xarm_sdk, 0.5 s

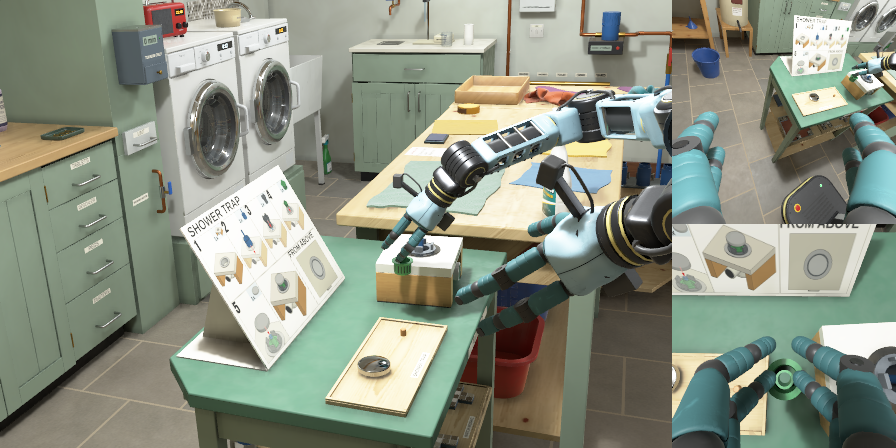R 567 -343 155, 59 -10 -80, -17 -99 -1, 13, tips 19 -15 131, 19 15 131, -19 16 132, -19 -15 132. L 386 348 403, 61 -58 -54, -56 -80 23, 112, tips 19 66 131, 19 -66 131, -19 -66 131, -19 66 131. Base. Camera 442 1080 726, 16 -93 -34, -99 -15 -4
right.set_servo_cartesian([566.7, -343.0, 155.2, -179.6, -36.8, -10.0])
right.set_gripper_position(98)
right.move_thumb(18.7, -14.5, 131.0)
right.move_index(18.6, 14.5, 131.3)
right.move_middle(-18.6, 16.0, 131.7)
right.move_ring(-18.6, -15.4, 132.0)
left.set_servo_cartesian([386.5, 347.5, 403.4, 157.2, -53.9, -16.4])
left.set_gripper_position(850)
left.move_thumb(18.6, 66.1, 131.0)
left.move_index(18.6, -66.1, 131.0)
left.move_middle(-18.6, -66.1, 131.0)
left.move_ring(-18.6, 66.2, 131.0)
base.move(0.0, 0.0, 0.0)

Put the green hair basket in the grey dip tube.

right.set_servo_cartesian([547.4, -436.1, 194.9, -180.3, -36.5, -34.3])
right.set_gripper_position(100)
right.move_thumb(18.7, -14.2, 131.2)
right.move_index(18.6, 14.9, 131.4)
right.move_middle(-18.6, 12.9, 130.5)
right.move_ring(-18.6, -13.0, 131.6)
left.set_servo_cartesian([386.7, 347.8, 403.3, 157.3, -53.9, -16.4])
